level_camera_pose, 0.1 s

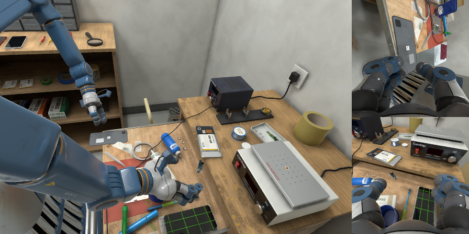R 58 482 310, 79 42 44, 49 0 -87, 85, tips 0 -55 116, 15 53 117, -16 53 117. L -280 602 639, 40 64 -66, 7 -74 -67, 18, tips 0 21 116, 15 -20 117, -15 -20 117. Camera 660, 6 66 75, 100 -8 0
R514620327579542544549500413085t500500500i500500500m500500500 L430650410540564434507426433018t500500500i500500500m500500500

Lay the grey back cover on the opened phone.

R514620328579542544549500413086 L426653413538553424506417445019t500500499m499500500
